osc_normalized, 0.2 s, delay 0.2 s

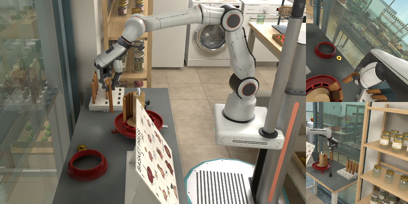R 688 223 226, -1 -1 -100, 90 43 -2, 0, tips 22 54 176, 23 82 178, 9 64 89, -14 61 79, -31 59 72. Base. Camera 388 1469 870, 7 -87 -49, -99 -10 2

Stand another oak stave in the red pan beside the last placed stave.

[-0.101, 0.132, 0.011, 0.011, -0.005, 0.084, 1.00, 0.000, 0.000, 0.000, 0.000, 0.000, 0.000, 0.000, 0.000, 0.000, 0.000, 0.000, 0.000, 0.000, 0.000, 0.000, 0.000, 0.000, 0.000]
